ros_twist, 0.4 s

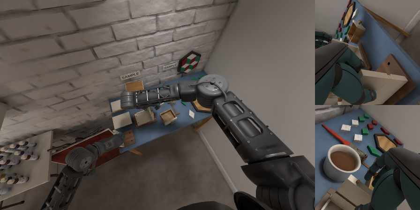R 531 -101 121, 0 -3 -100, 9 -100 3, 49, tips 15 14 124, 21 80 125, 0 76 125, -14 76 123. L 416 148 89, 43 0 -90, 0 100 0, 10, tips 15 -33 125, 21 -58 126, 4 -58 126, -12 -58 122. Camera 220 -24 737, 44 -18 -88, -38 -93 0

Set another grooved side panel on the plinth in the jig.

right_twist: {linear: {x: -0.036, y: -0.036, z: 0.132}, angular: {x: 0.01, y: 0.01, z: 0.50}}
right_gripper: {position: 0.096}
right_thumb: {thumb_x: 0.000, thumb_y: -0.030, thumb_z: -0.003}
right_index: {index_x: 0.000, index_y: 0.039, index_z: -0.001}
right_middle: {middle_x: 0.011, middle_y: 0.046, middle_z: 0.001}
right_ring: {ring_x: 0.007, ring_y: 0.045, ring_z: -0.001}
left_twist: {linear: {x: 0.000, y: 0.000, z: 0.000}, angular: {x: 0.00, y: 0.00, z: 0.00}}
left_gripper: {position: 0.000}
left_thumb: {thumb_x: 0.015, thumb_y: -0.095, thumb_z: -0.056}
left_index: {index_x: -0.005, index_y: 0.050, index_z: -0.027}
left_middle: {middle_x: 0.002, middle_y: 0.019, middle_z: -0.014}
left_ring: {ring_x: 0.002, ring_y: 0.018, ring_z: -0.007}
